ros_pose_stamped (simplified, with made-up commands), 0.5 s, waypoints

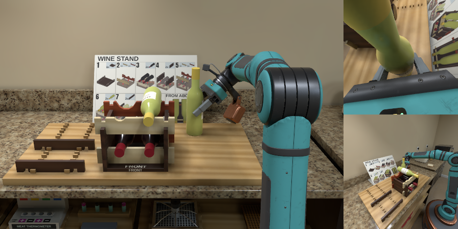R 707 41 1009, -6 76 -65, 100 7 0, 59. Camera -464 342 1450, 92 -17 -36, -19 -98 0
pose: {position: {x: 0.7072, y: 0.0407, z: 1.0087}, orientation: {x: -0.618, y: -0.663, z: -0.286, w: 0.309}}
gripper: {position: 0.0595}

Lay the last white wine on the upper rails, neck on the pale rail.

pose: {position: {x: 0.7071, y: 0.0415, z: 1.0466}, orientation: {x: -0.612, y: -0.679, z: -0.276, w: 0.296}}
gripper: {position: 0.0495}
